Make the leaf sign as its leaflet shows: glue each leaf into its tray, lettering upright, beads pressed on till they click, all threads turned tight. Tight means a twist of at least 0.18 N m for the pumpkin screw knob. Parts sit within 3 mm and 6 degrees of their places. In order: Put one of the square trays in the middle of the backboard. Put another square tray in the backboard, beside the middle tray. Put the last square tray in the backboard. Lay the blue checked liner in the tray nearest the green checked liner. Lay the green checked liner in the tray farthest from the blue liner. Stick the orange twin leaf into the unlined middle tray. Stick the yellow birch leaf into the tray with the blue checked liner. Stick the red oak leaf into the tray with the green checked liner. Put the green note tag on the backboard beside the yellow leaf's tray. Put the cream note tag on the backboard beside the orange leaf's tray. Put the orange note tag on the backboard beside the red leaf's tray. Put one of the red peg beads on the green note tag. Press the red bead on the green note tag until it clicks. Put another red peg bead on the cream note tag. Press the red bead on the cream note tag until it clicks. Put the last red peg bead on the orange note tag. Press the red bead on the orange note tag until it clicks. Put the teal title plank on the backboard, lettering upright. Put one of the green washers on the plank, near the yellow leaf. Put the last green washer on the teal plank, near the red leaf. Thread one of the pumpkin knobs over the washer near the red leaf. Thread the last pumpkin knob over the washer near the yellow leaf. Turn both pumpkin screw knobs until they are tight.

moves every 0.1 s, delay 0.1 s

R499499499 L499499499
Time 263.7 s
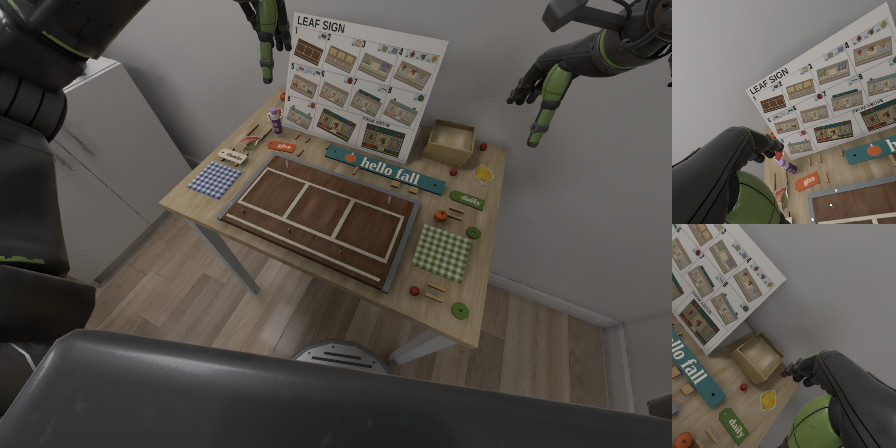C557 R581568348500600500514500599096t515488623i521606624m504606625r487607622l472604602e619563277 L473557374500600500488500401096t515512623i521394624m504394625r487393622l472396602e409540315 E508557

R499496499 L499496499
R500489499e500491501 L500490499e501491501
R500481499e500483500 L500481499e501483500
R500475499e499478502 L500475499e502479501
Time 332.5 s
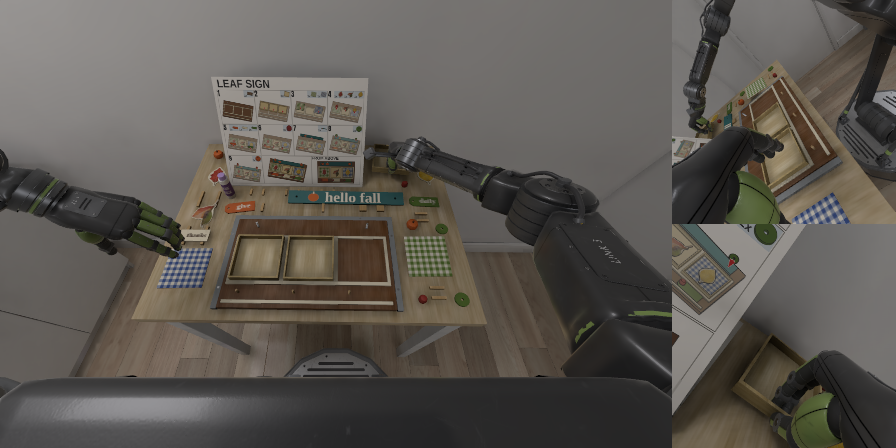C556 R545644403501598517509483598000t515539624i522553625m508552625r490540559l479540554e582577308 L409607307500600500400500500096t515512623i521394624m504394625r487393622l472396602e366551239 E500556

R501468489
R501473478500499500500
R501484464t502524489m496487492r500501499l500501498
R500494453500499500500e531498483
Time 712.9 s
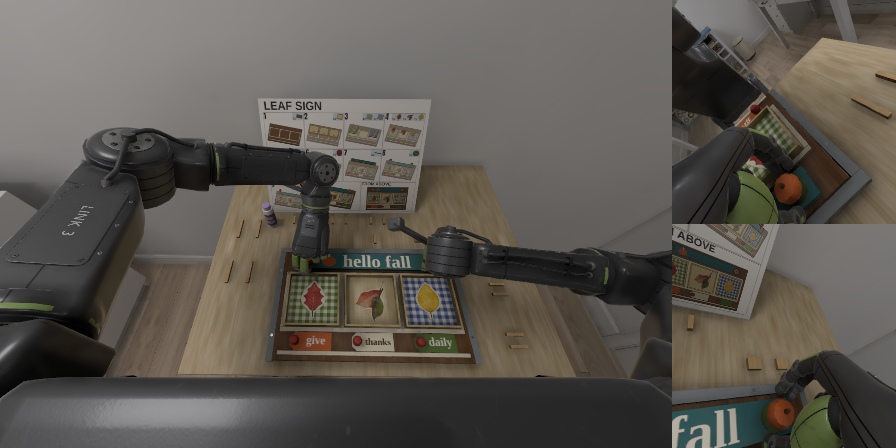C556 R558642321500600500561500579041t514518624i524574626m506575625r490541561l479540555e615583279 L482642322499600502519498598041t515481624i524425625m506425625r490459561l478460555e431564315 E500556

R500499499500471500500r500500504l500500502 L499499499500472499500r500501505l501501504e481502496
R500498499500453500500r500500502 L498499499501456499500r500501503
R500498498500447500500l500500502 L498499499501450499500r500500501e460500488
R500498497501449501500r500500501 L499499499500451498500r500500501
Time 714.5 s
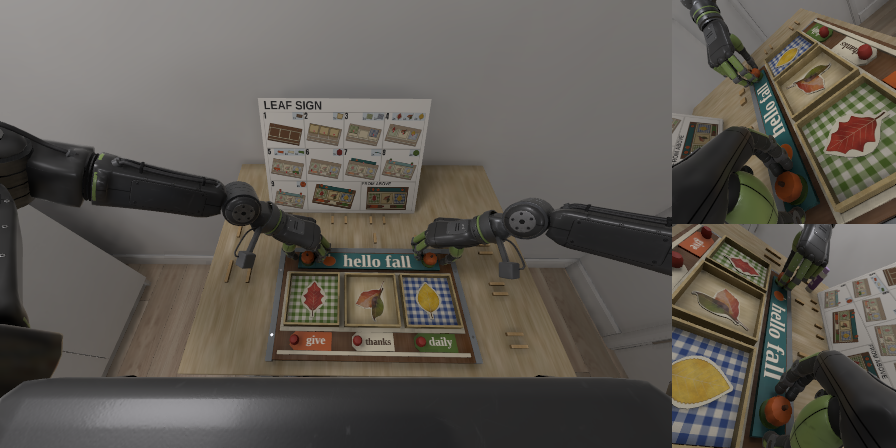C556 R559642321500600499403500523041t515519624i524574626m506575625r490540566l479540559e628561268 L482642322499600502401499487041t515481624i524425625m507425625r490460566l479461559e399550303 E500556

R499498499501477500500e498508504 L501500497500479499500e484524488
R499499499500476500500 L500499498500477499500e481538482
R499499500500476500500 L498498501501476500500
R499499500500475500500 L499499501501475500500
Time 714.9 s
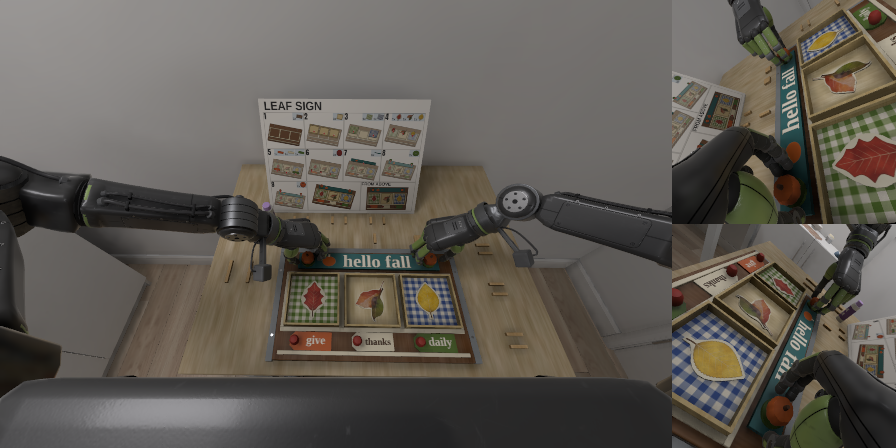C556 R559642321500600500400499491041t515519624i524574626m506575625r490540566l479540559e625564273 L482642322499600502409500458041t515481624i524425625m507425625r490460566l479461559e393563296 E500556

R500499499500466500500 L500499500501468499500
R500500499500455500500e478505534 L500500499501458499500
R499499500501449500500 L500499500501451499500
R499498500501448500500 L501499500501449499500e527537507
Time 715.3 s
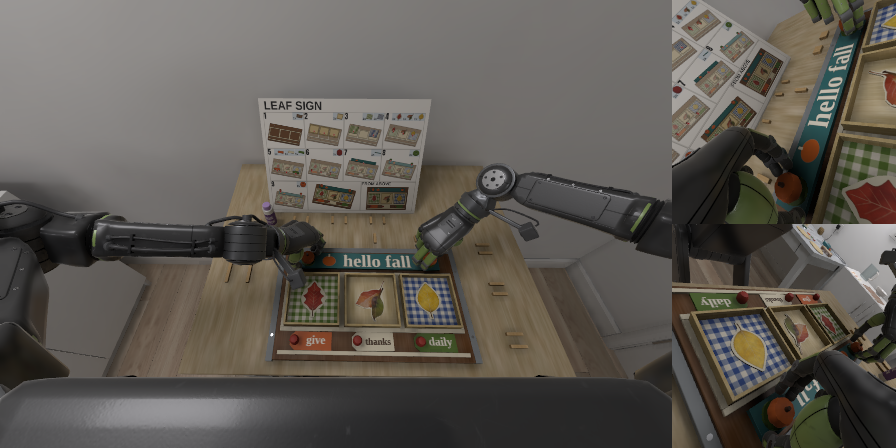C556 R559642321499600500425499434041t515519624i524574626m506575625r490540566l479540559e617567286 L482642322499600502449501414041t515481624i524425625m507425625r490460566l479461559e394579292 E500556

R499499499500447499500 L501499500501449499500
R500500499500446499500e469498532 L502499499500449499500e544529515
R500499499501446499500e470491529 L502500499500449500500
R500499499501448499500 L501499499500451500500
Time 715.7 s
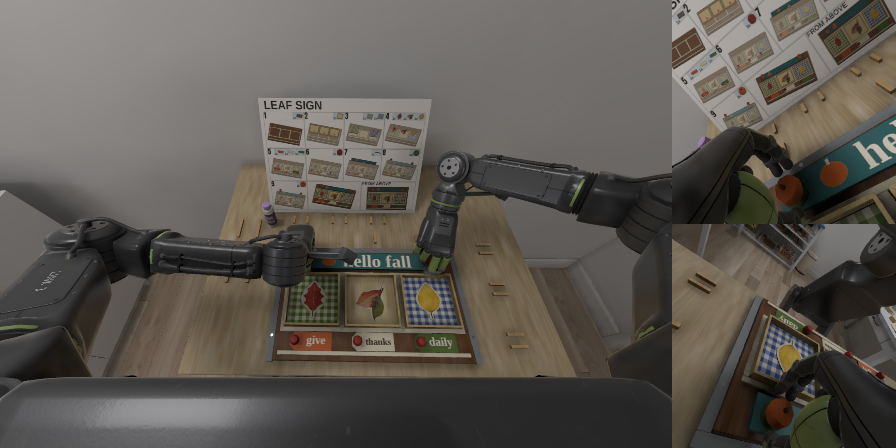C556 R558642321499600500497500400041t515519624i524574626m506575625r490540566l479540559e604566298 L483642322500600502525502403041t515481624i524425625m507425625r490460566l479461559e412593297 E500556

R499499499500465499500 L501499498500468500500
R499499499500487499500 L501500498500488501500
hold
hold
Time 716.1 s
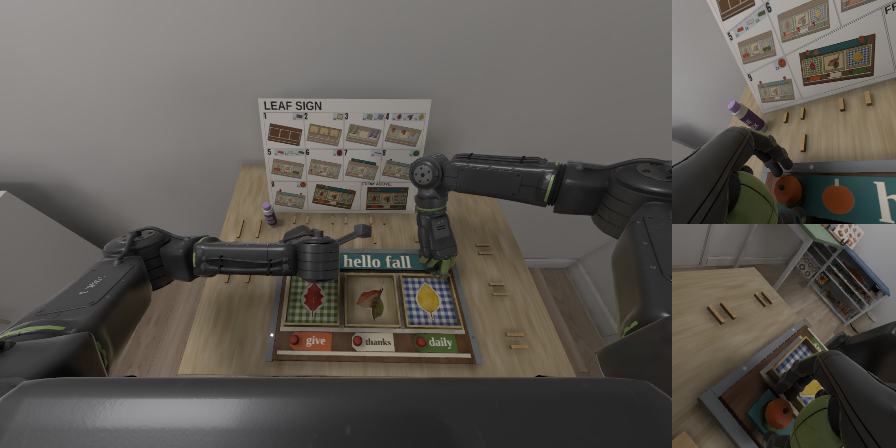C556 R558642321500600499528500404041t515519624i524574626m506575625r490540566l479540559e600565302 L483642322500600503552503415041t515481624i524425625m507425625r490460566l479461559e420598297 E500556

Rt500504500i500496500m500496500 Lt500497500i500503500m500503500
Rt500505500i500495500m500495500 Lt500495500i500504500m500505500
Rt500505500i500495500m500495500 Li500504500
Rt500504500i500494500m500495500 Lt500496500i500504500m500504500
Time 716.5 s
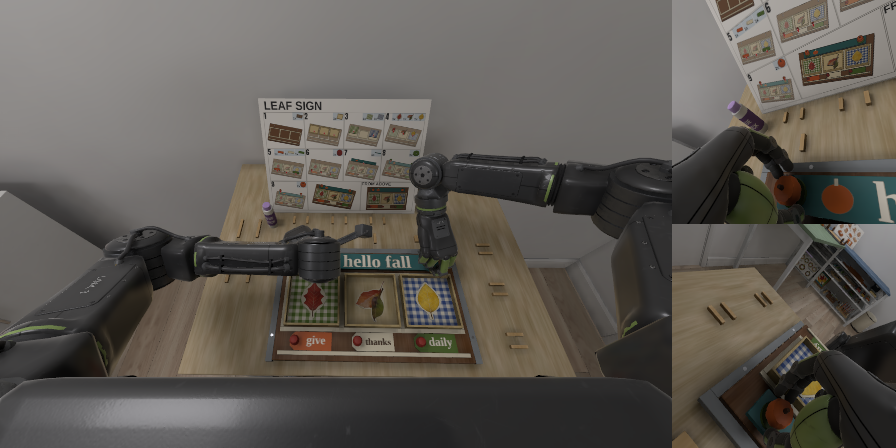C556 R558642321500600499527500404031t515523624i524570626m506570625r490540566l479540559e600565302 L483642322499600503551503414033t515477624i524429625m507430625r490460566l479461559e420598297 E500556

Rt500504500i500495500m500495500 Lt500497500i500504500m500504500
Rt500504500i500494500m500495500 Lt500497500i500504500m500504500
Rt500499500i500497500m501500500 Lt500496500i500504500m499500500
Rt501510498i499495499m500495498r500500499 Lt500501500i500504500m500499500
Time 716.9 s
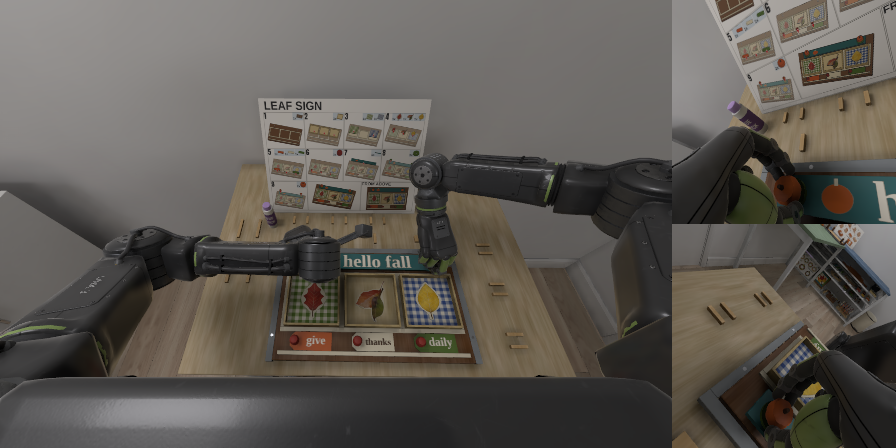C556 R558642321500600499527499404026t515524625i524565626m506567626r490540566l479540559e600565302 L483642322499600503551503414027t515475624i524434625m506432625r490460566l479461559e420598297 E500556

Rt502522493i498490496m500490495r500500497l500500498 Li500504500
Rt503532488i498485494m499485493 Lt500496499i500501499m500502499
Rr500500497l501500497 Lt501485497i499505498m500507498r500500498l500499498
Ri498485495m499485494r500500497 Lt502483496i499506498m500508497r500500497l501500497
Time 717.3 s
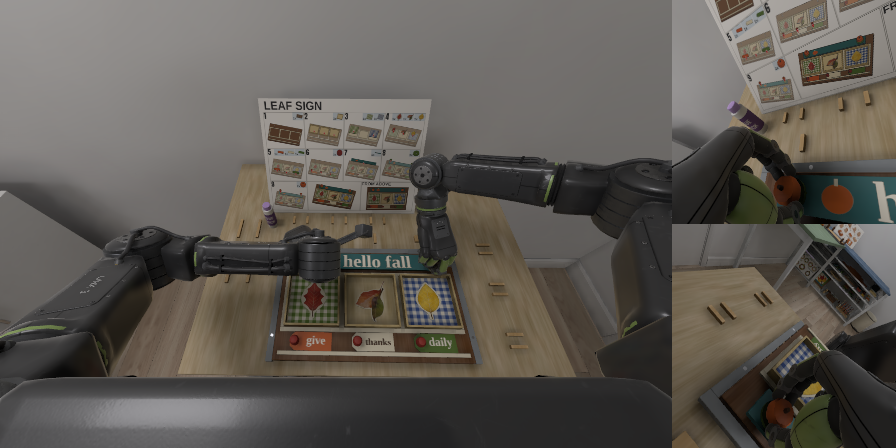C556 R558642321500600500527500404022t515527624i524564625m506566625r490540563l479540557e600566301 L483642322499600502551502414025t515474624i524436625m506432625r490460566l479461559e420598297 E500556

R500498499500501500500m500485494l501500498 L499499498500501500500t502483495i499507498m500508497r500500497l501500497
R500498499500518500500r500500497l500500498 L499499499500517500500t502481495i499509498m499509497r500500497l501500498e485487503
R500499499500539500500e516501488 L498499499500537501500t502480494i498510497m499511496r500500497l500500498
R500499499500550500500r500501497l500500498 L498499498500547501500t501478493i498511497r500500497l500500498
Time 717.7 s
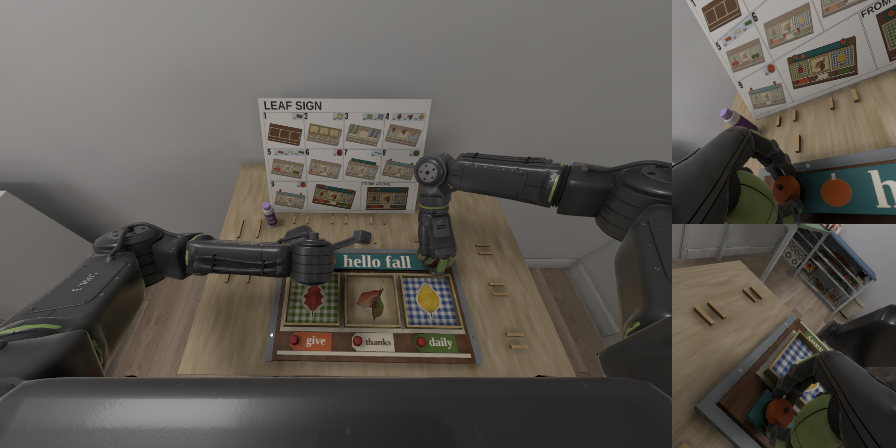C556 R558642321500600499499499400022t514527624i525564625m506566625r490540560l479540554e603566299 L483642322499600502526502404023t517473624i524437625m506434625r490460561l479461555e413593298 E500556

R500498499500553500500 L497499498500550501500t500474491i498512496m500511496r500500497l500500498e454467491
R500498499500554500500t505530489i497485495r500501498l500501498 L497499499500550501500t500472489i498513495m500513495r500499497l500499498
R500499500500554500500e529497468 L497499499500550501500t500471489i498514495l500499498e464463490
R500499500500553500500 L496499499500550501500r500499498
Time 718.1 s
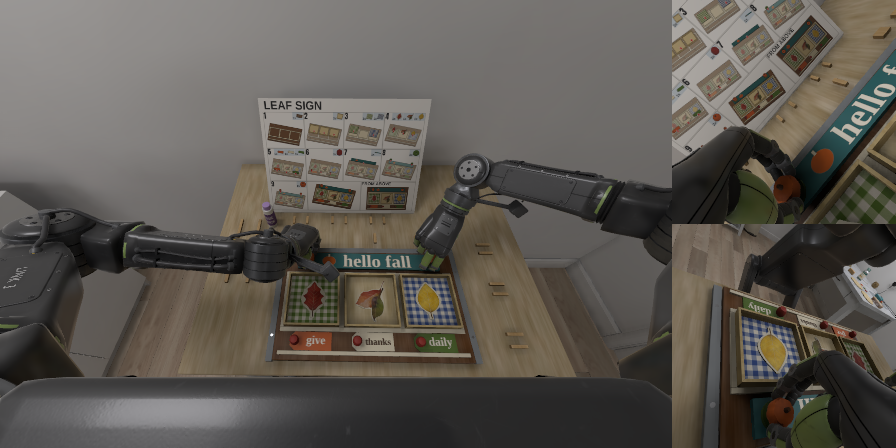C556 R558642321500600499428499431022t514528624i525564625m506566625r490541557l479541552e615566287 L483642322499600502453501412022t517472624i524436625m506433625r490459558l479460553e396579294 E500556

R500498500500553499500r499501499l500501499 L496500499499550501500t500472489l500499499
R500498500500545500500 L497500500499542500500e495460508
R501498500501535501500 L497500500500533500500m499514494r499499499l500499499
R500498500501530500500e511491481 L498500500500528500500
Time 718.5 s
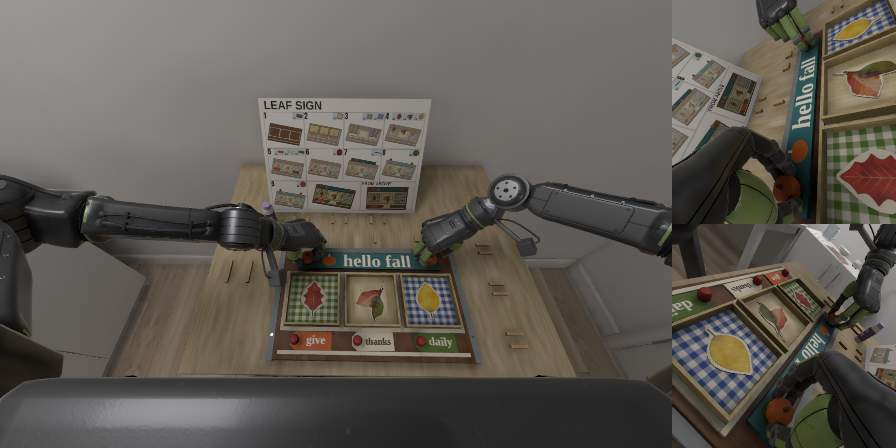C556 R558642321499600499400499491022t515528624i525565625m506566625r490542556l478542551e625564273 L482642321499600502410500457022t516471624i524436625m506433625r490459557l478459552e393562297 E500556

R500498500500528499500 L497500500499526500500
R500499500500525500500e503495492 L497500501500523501500t500473489r500498499e519468516
R500499500501522500500e502496494 L498500502501520501500e509492506
R500498499501521499500 L498499502501519501500e499514499
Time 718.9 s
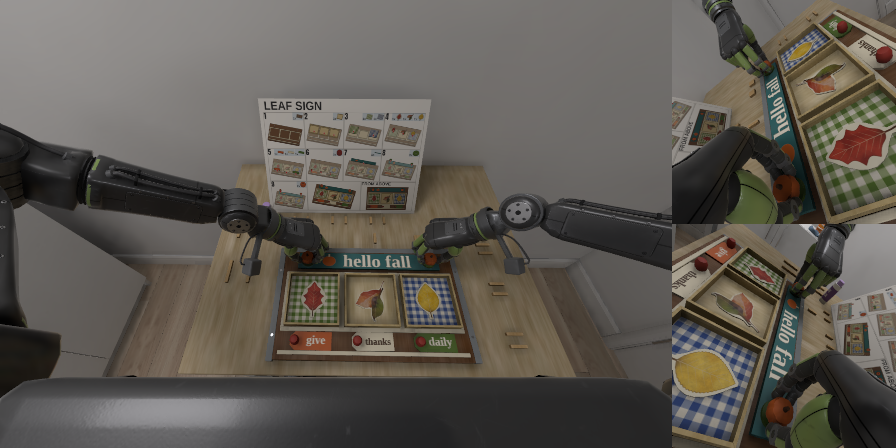C556 R558642321500600499404500529022t515528624i525565625m506566625r490542556l478542551e627560268 L482642322499600502400500491022t516471624i524436625m506433625r490457556l478458551e399550303 E500556

R500498499501520499500e504499489 L498499502500519501500
R500499500500520500500t505529489i496483494r500501499 L498500502500519500500e497526496
R500499499500523500500 L499499501500521500500e499530496
R500499499500526500500e503508488 L499499501500524501500
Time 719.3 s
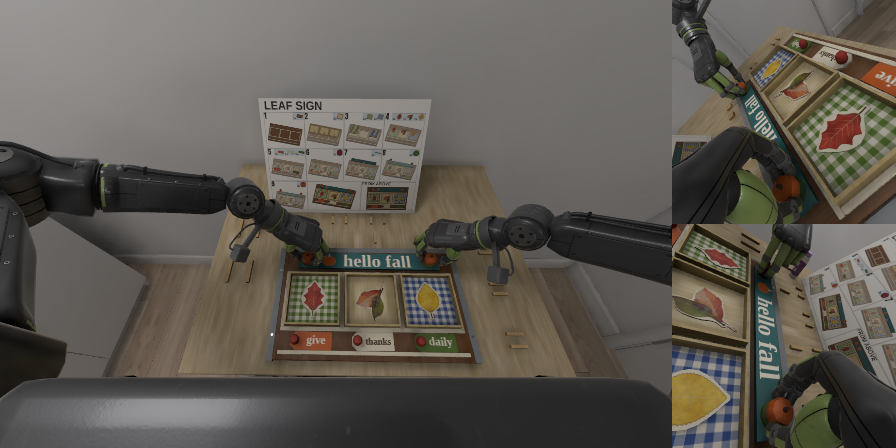C556 R558642321500600500418500558022t516528624i524565626m506566625r490543556l478542551e629560264 L482642322499600502402499521022t516471624i524436625m506433625r490457556l478458551e398561301 E500556

R499499499500527500500e502514488 L499499501500526501500t499473490
R499499499500529500500e500516491 L499499501500527501500
R499499499500534499500e498522493 L499499501500532501500
R499499500500538499500 L500499501501536501500
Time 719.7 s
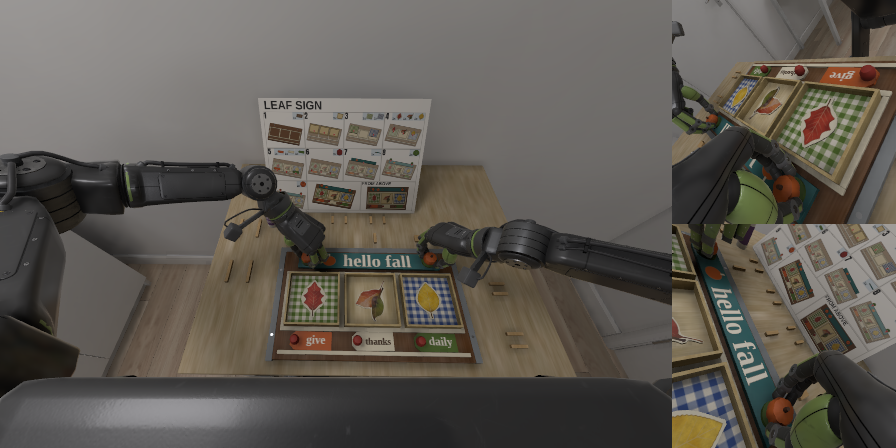C556 R558642321500600499451501587022t515528624i524565625m506566625r490543556l478542551e630568260 L481642322499600502420498560022t516471624i524436625m506433624r490457556l478458551e404565305 E500556

R499499500500543500500e491528507 L500500501501541501500
R499498500500549500500 L500500500500546501500t498473489
R499498501500542500500 L500499500499540501500
R499498500500522500500 L501499500500521501500
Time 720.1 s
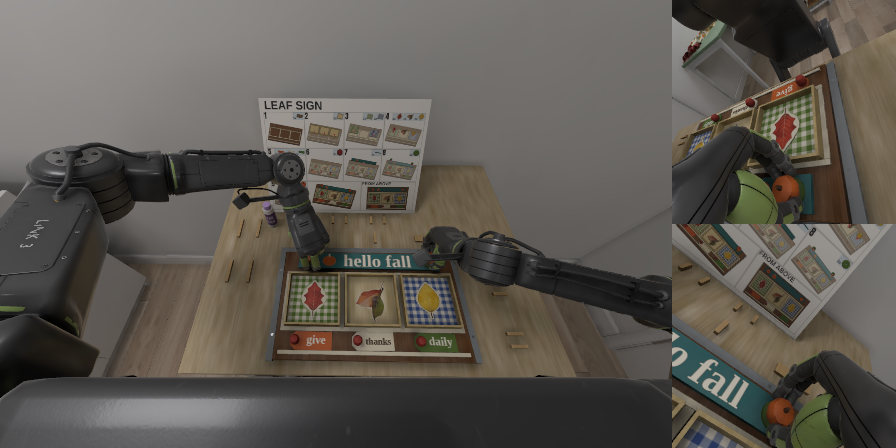C556 R558642321499600500514500599022t512527624i523564625m506566625r490543556l478542551e624581264 L481642322500600502469498595020t517471623i524438624m505433624r490457556l478458551e418567311 E500556

Lt496473490i498511496
R500498500500501499500
hold
Rt510530489i498485495 Lt494474490m501514495
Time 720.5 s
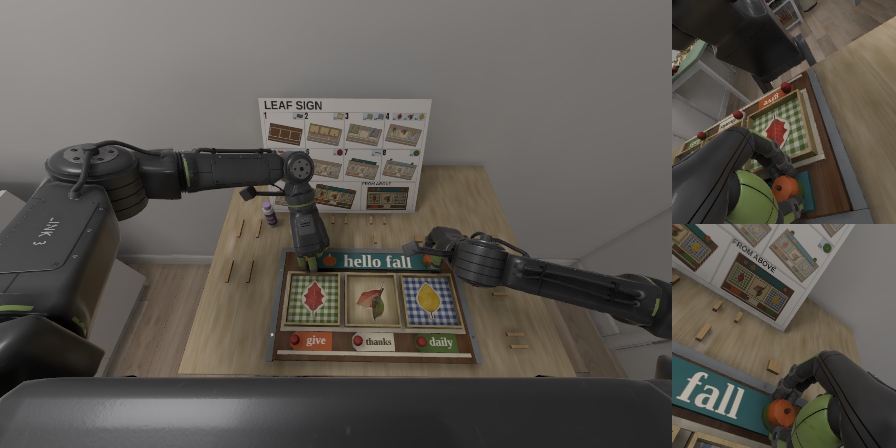C556 R558642321500600500520500598022t512527624i524563625m506566625r490543556l478542551e623582265 L481642322499600502473497596020t518470624i524438624m505433624r490457556l478458551e420567311 E500556

R500498500500506500500 L501499499500506500500
R500498500500518500500 L502499499500518500500
R500498500500527500500 L502499499500527500500e524497508
R500498500500530500500t510531488 L502499499500530501500t493473489
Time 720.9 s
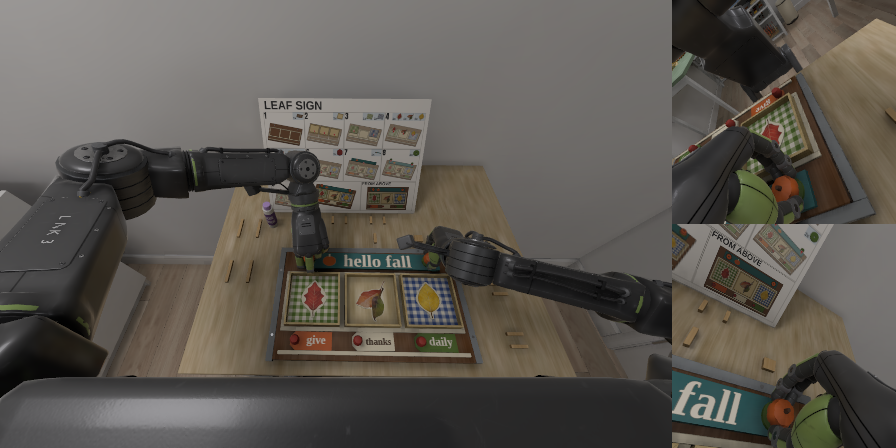C556 R558642321499600500541500591022t511527624i525563625m506566625r490543556l478542551e619587269 L481642322500600502495498600020t518471624i524438624m506433625r490457556l478458551e425566313 E500556

R500498500500525500500 L502499499500526501500
R501498499499513499500t513531488 L502499499500514500500
R501498499 L502499498
hold
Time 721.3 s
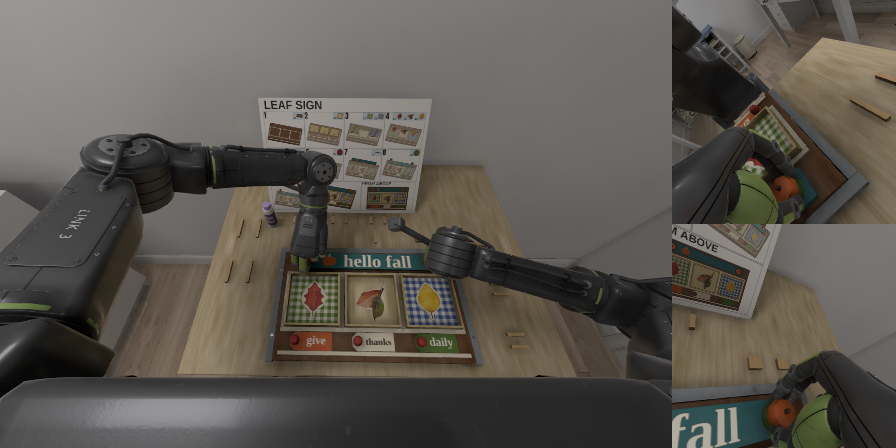C556 R558642321500600499560501580022t510528624i525562625m506566625r490543556l478542551e614592272 L481642322499600502518498598020t518470624i524439624m506433625r490457556l478458551e429566314 E500556

R501498499500501500500t515531488 Lt492474489i498510497m500515494
L503499498500506500500t493469487i498512496m500517493
L504499498500517500500t493468486m499518493
Rt515531487i496485494 L506498497500521500500m499518492
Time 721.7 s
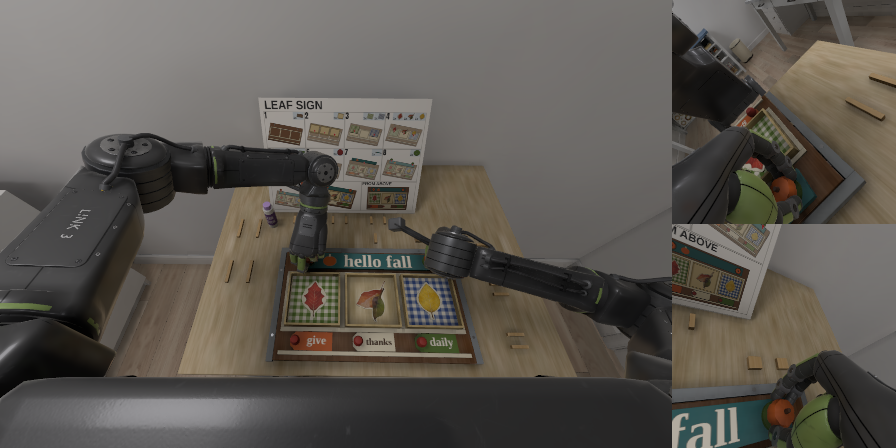C556 R558642321500600499560500580022t511527624i525562625m506566625r490543556l478542551e615592272 L481642322499600503529498596017t516469623i524442624m507433625r490457556l478458551e432565314 E500556

L506498496i498509497m499519492
L506498496500504500500i498506498m499521491
L506498496e506498501
Le505498501
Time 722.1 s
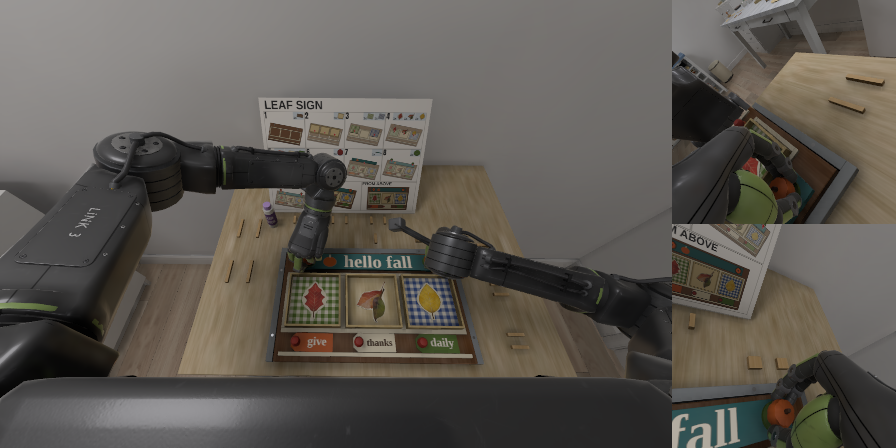C556 R558642320500600499560501580022t512527624i525563625m506566625r490543556l478542551e615592272 L481642322498600503538498592015t517467623i523443623m506432625r490457556l478458551e434565315 E500556

Rt515532487
hold
Rt509518495i498491497m499491497 Lt496484494i499504499m500512496
Rt500502500i500499500m500499500 Lt499498500i500501500m500501500
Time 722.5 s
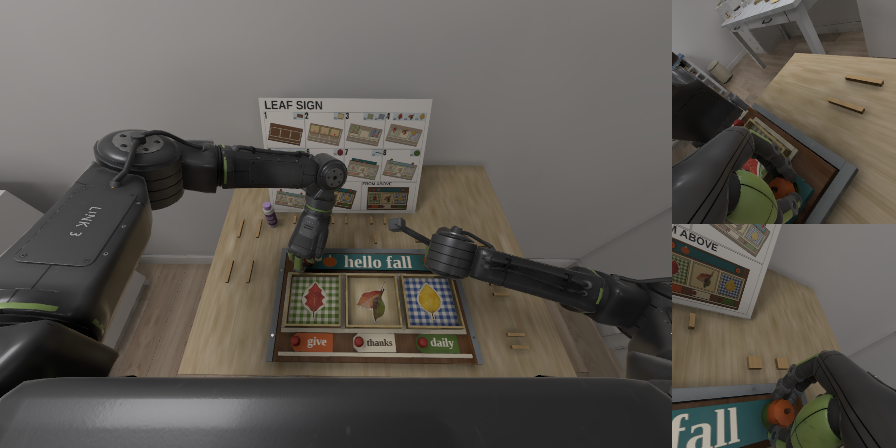C556 R558642320500600499560501580023t513527624i525563625m506566625r490543556l478542551e615592272 L481642322498600503538498592015t517467623i523443624m506432625r490457556l478458551e434565315 E500556

Rt499498500i500502500m500502500 Lt500502500i500498500m500498500
Rt500497500i500504500m501504500 Lt499503500i500496500m500496500
R500499499t501493500i500510500m500509500r500499502l500499501 Lt498510500i500489501m500492500r500501502l500501501
Rt503491500i499513500m500509500r500499504l500499504 Lt497513500i500485500m500490499r500502504l500501504
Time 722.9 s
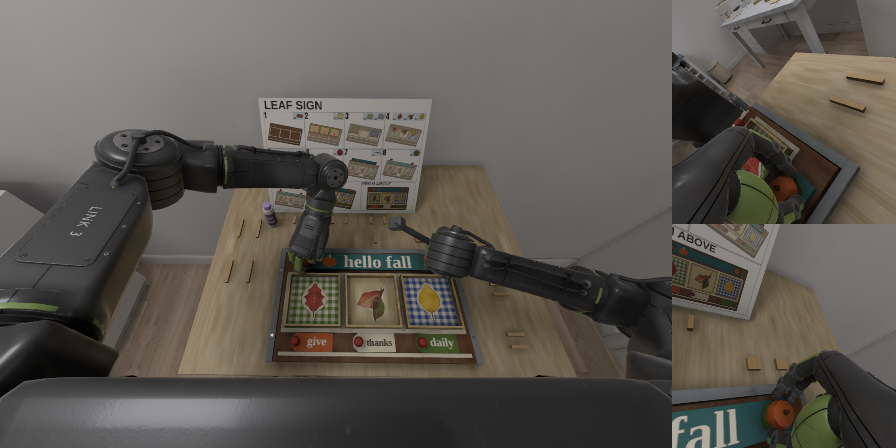C556 R558642321500600500561500580037t513520624i525571625m506573626r490542557l478541552e614592272 L482642322499600503539498592032t517476624i524433625m506425626r490457557l478459552e434565315 E500556

Rt502494500i499508500m500505500l500499503 Lt496513500i499486500m500496500r500504505l500501503
Rt502499500r500499506l501499505 Lt498505500i500492500m500501500r500501506l501501505
Rr500500504 Li500499501r500500504
Rr500501503l500500503 Lt500498501m500502500r500499503l500500503
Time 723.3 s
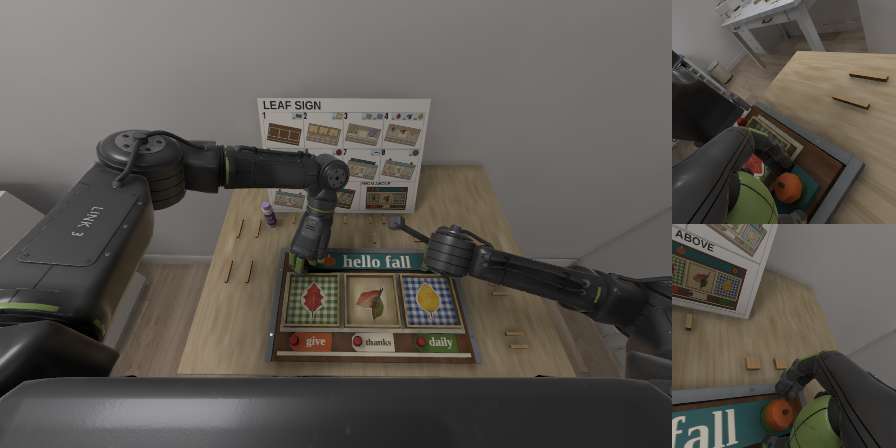C556 R558642321500600499561501579044t515517624i524576625m506576626r490541563l478540557e614592272 L482642322499600503539498592045t515483624i524423625m506424625r490459563l479460557e434565315 E500556

Rr500500502l500500502 Lr500500502l500500502
Li500501500r500500502
hold
Rr500499501
Rl501499501 Ll501501501
Rr500499501
Rr500500501
Lt500498500i500502500m500501500
hold
L499499499500491499500i500501500
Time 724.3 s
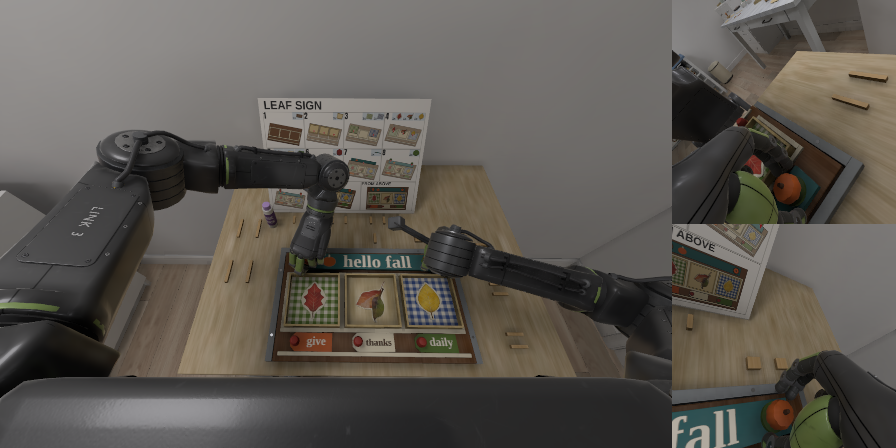C556 R558642321500600499561501579044t515518624i524576625m506576626r490540566l479539560e614592272 L482642322499600503539498592042t515481625i524425626m506425625r490459566l479461560e434565315 E500556

L499499498500473499500
L498499498500460499500e473504494
L498499498500455499500
L499498499500463499500
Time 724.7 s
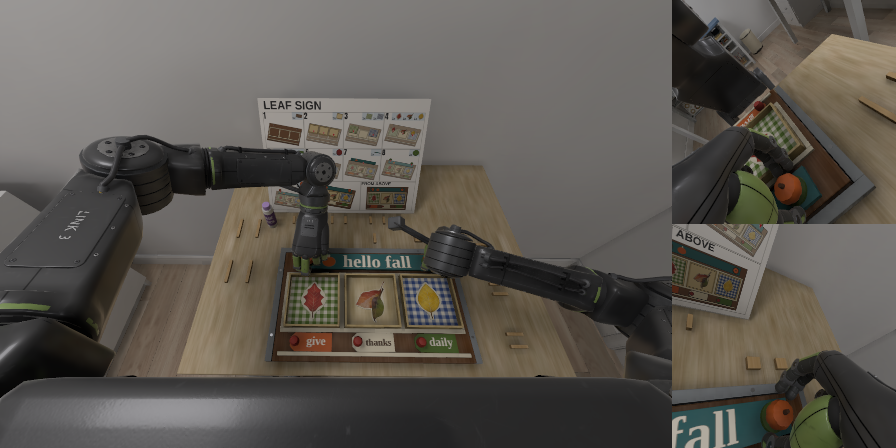C556 R558642321500600499561501579044t515518624i524576625m506576626r490540566l479539560e613592272 L482642322499600502495498600040t515481625i524426626m506425625r490459566l479461560e423567312 E500556

L499499499500481499500
hold
hold
Lt500495500i500505500m500505500
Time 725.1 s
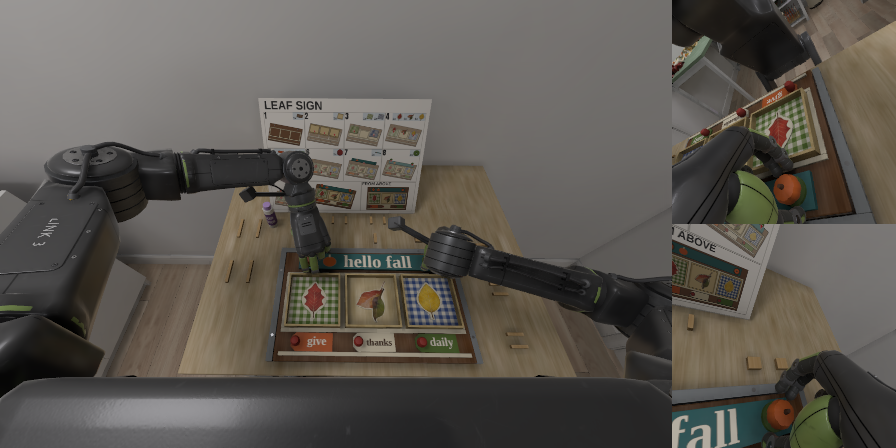C556 R558642321500600499561501579044t515518624i524576625m506576626r490540566l479539560e614592273 L482642322499600502470498595040t515481625i524426626m506425625r490459566l479461560e419567311 E500556

Lt500494500
Li500506500m500505500
Lt500494500i500506500m500505500
Lt500495500i500506500m500505500
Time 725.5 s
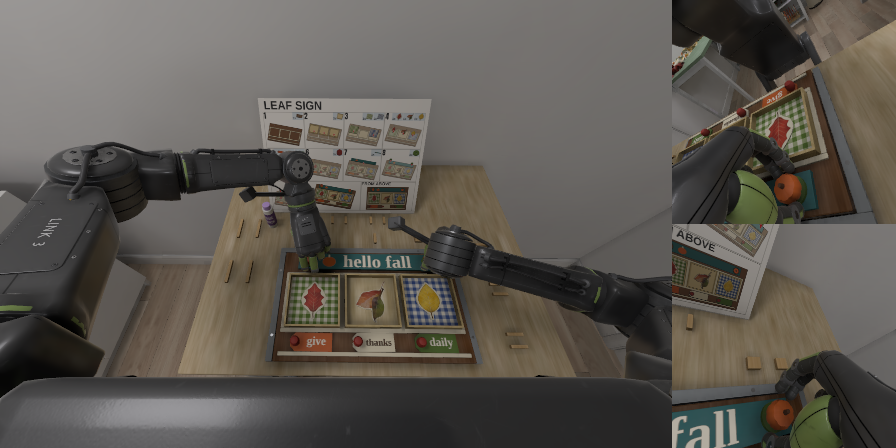C556 R558642321500600499561501579044t515518624i524576625m506576626r490540566l479539560e614592272 L482642322499600502470498595029t515475625i524432626m506431625r490459566l479461560e419567311 E500556

Lt500499500i500506500m501500500
Lt501489497i499505498m500505498l500500499
Lt502477492i498510496m500510495r500500497l500500498
Lt502474491i498511496m499512495l501500497
Lt502478493i498511497m499511496r500500497
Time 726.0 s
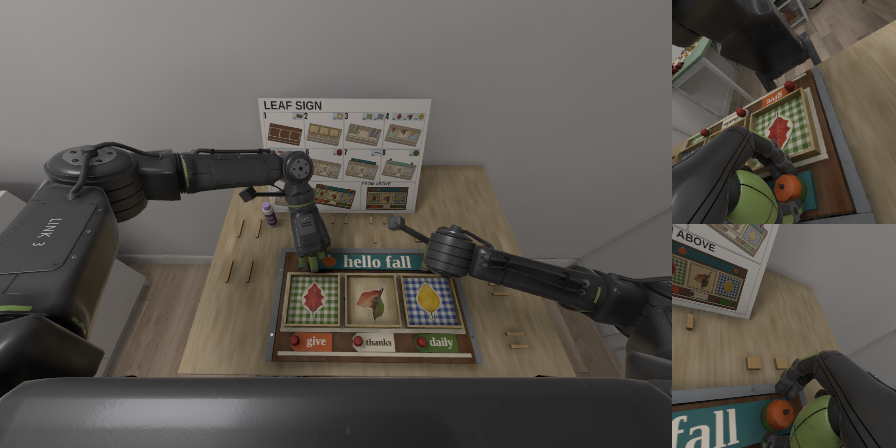C556 R558642321500600499561501579044t515518624i524576625m506576626r490540566l479539560e614592272 L482642322499600502470498595024t515472624i524435625m506432625r490459564l479461558e419567311 E500556

Lr500500497l501499497
hold
Lt503477492i498512496m500511496r500500497l500500498
L500499499500502500500t503476492r500500497l500500498
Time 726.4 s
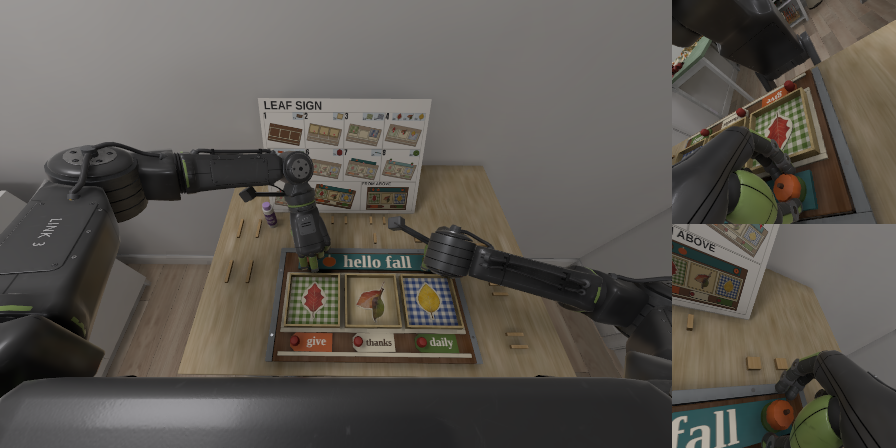C556 R558642321500600499561501579044t515518624i524576625m506576626r490540566l479539560e614592272 L482642322499600502470498595023t515472624i524435625m505433625r490459561l479460555e419567311 E500556

L500498499500512500500t503476491m500512496l500500498e512496505
L500498499500523500500t502475491i498513496r500499497l500499498
L500498499500519501500t502474490m501513495
L500498499t500471489i498515495m501514495l500499499
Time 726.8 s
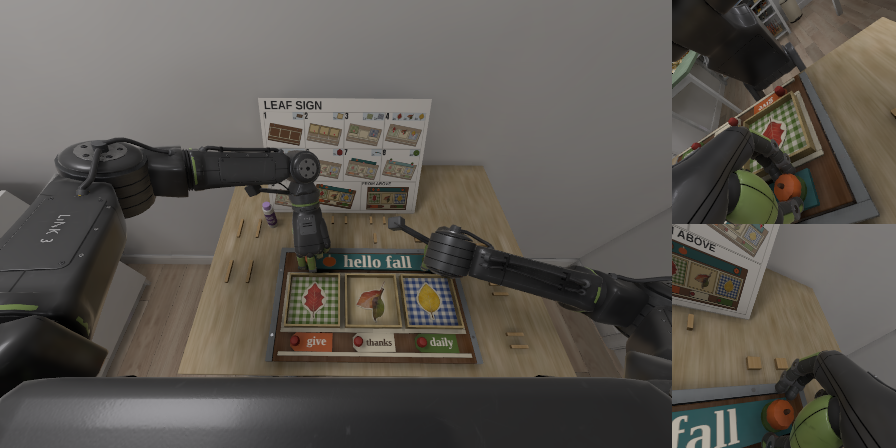C556 R558642321500600499561501579044t515518624i524576625m506576626r490540566l479539560e614592272 L482642322499600502492498600022t518471624i524435625m505433625r490459557l479460552e424566313 E500556

Lt498471489r499499499l500499499
hold
Lt497471488r500498499l500499499
hold
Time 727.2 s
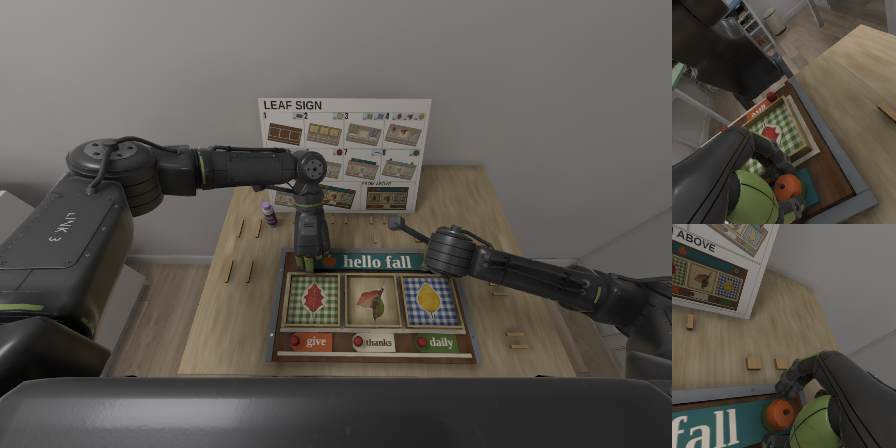C556 R558642321500600499561501579044t515518624i524576625m506576626r490540566l479539560e614592272 L482642322499600502494498600022t519471624i524435625m506433625r490457556l478458551e425566313 E500556

hold
hold
L500497499t496471488
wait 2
L501498499501510500500t495471488
L501498499501518500500
L502498499500514500500
